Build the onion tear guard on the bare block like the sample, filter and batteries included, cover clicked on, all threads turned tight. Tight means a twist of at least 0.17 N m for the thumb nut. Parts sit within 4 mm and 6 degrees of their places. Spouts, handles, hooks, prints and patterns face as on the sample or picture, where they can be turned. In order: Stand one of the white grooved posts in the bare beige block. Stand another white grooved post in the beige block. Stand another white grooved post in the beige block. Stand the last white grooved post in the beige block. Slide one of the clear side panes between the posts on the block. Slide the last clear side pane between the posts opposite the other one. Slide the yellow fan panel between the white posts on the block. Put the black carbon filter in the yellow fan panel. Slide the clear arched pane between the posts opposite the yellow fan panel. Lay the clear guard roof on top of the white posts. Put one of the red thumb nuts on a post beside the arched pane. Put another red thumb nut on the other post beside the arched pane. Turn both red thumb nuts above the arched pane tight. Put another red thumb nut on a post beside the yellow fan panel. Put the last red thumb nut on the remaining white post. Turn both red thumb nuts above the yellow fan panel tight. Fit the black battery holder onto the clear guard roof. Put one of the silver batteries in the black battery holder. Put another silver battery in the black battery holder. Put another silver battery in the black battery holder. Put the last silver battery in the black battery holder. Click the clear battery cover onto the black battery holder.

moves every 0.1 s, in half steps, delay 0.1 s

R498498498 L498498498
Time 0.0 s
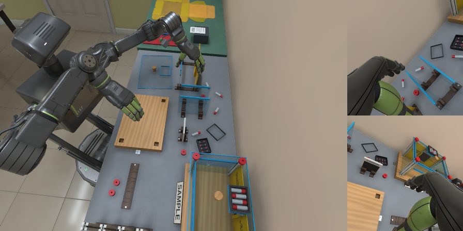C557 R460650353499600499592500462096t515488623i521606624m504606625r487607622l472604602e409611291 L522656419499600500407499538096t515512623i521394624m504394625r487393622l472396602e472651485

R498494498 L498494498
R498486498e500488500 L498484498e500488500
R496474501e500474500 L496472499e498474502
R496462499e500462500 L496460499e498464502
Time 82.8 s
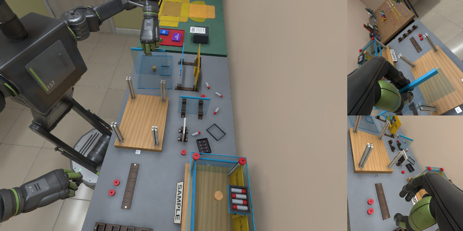C557 R426647279505600506573492568032t516523624i524571626m506570625r490540566l479539560e336619260 L474634418501600500508500600000t515464623i523451625m505451624r490458556l478458551e446617501

L480508501
L492506501
L496502501
hold
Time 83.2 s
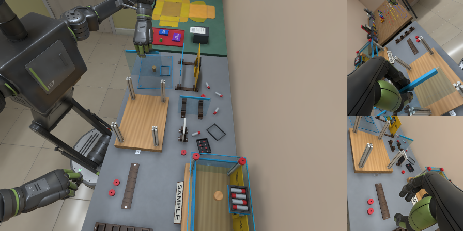C557 R426647279505600506573492568032t516523624i524571626m506570625r490540566l479539560e336619260 L468637418501600500509500600000t515464623i523451625m505451624r490458556l478458551e442617503

hold
L498498500
L498502498500500502500
L497506494
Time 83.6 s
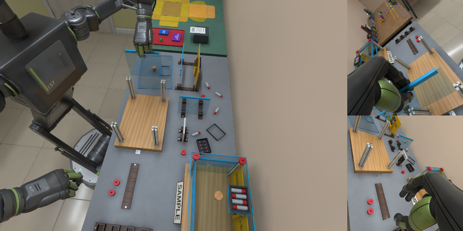C557 R426647279505600506573492568032t516523624i524571626m506570625r490540566l479539560e336619260 L468637418500600500509500600000t515464623i523451625m505451624r490458556l478458551e442617504

L499506492498500502500
L497508492499500504500
L497508492501500504500
L497506494
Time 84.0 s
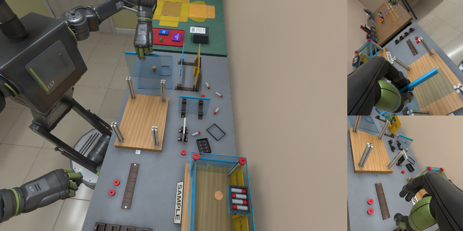C557 R426647279505600506573492568032t516523624i524571626m506570625r490540566l479539560e336619260 L468639417498600499509501600000t515464623i523451625m505451624r490458556l478458551e443618503

hold
L498500500
hold
Lt500483494i498511495m501506497r499499500
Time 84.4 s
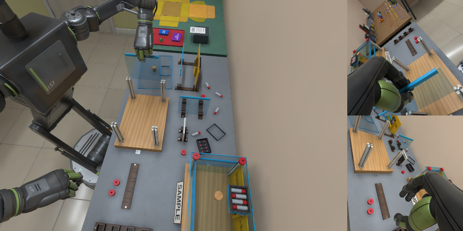C557 R426647279505600506573492568032t516523624i524571626m506570625r490540566l479539560e336619260 L468640416497600500509500600000t515464623i523451625m505451624r490458556l478458551e444618502

hold
hold
Lt501482493i496507497m499508496
hold
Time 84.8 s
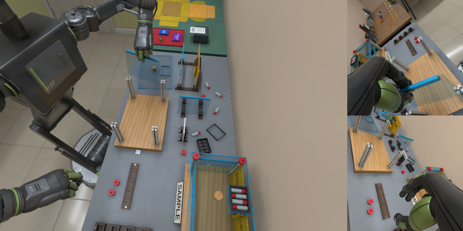C557 R426647279505600506573492568032t516523624i524571626m506570625r490540566l479539560e336619260 L468640416497600500509500600000t514465624i525454624m507450625r490457556l478458551e444618502

L496500501500500502500
L496502501
L498504500i497510495
L498506502
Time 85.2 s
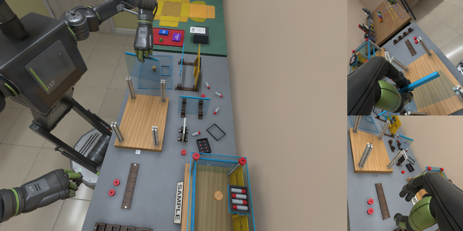C557 R426647279505600506573492568032t516523624i524571626m506570625r490540566l479539560e336619260 L468641415496600500509500600000t514464623i523452625m507450625r489457556l478458551e444618502

L498506502
hold
hold
hold
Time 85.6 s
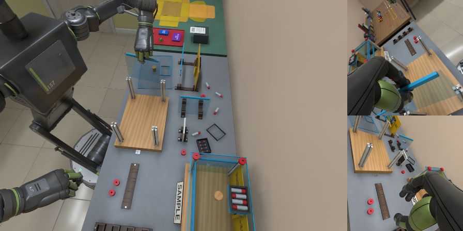C557 R426647279505600506573492568032t516523624i524571626m506570625r490540566l479539560e336619260 L468642415496600500509500600000t514464623i522452625m507450625r489457556l478458551e444618502

L496496501t502483494i498509496m498509495
L496492501
L498488502
L498486502
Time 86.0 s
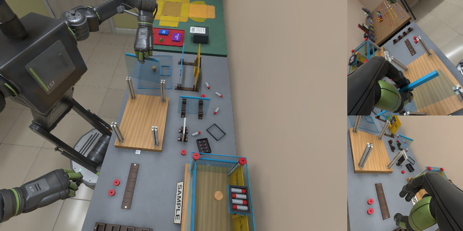C557 R426647279505600506573492568032t516523624i524571626m506570625r490540566l479539560e336619260 L468642415496600500509500600000t514464624i522452625m507451625r489457556l478458551e444618502

L498486500
L498490500
L498494502
hold
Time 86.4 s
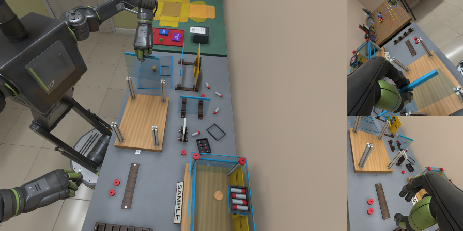C557 R426647279505600506573492568032t516523624i524571626m506570625r490540566l479539560e336619260 L468640415496600500509500600000t514464624i521452625m507451624r489457556l478458551e445618502

hold
L498498500
hold
L498498500500498500500
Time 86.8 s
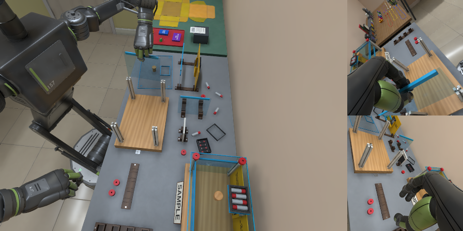C557 R426647279505600506573492568032t516523624i524571626m506570625r490540566l479539560e336619260 L468639416496600500509500600000t514464624i521452625m507451624r489457556l478458551e445618502

L498498500500498498500
L498500500499496496500
L496500501499496496500
L496500501499496496500
